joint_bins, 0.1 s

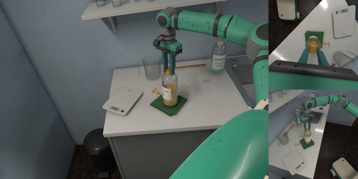R joints -23 112 -96 74 -67 90 101, 413 586 235, 0 1 -100, 8 100 1, 33. Camera -248 38 825, 48 62 -62, 71 -69 -14

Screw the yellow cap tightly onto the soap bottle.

127 129 126 127 129 128 141 46
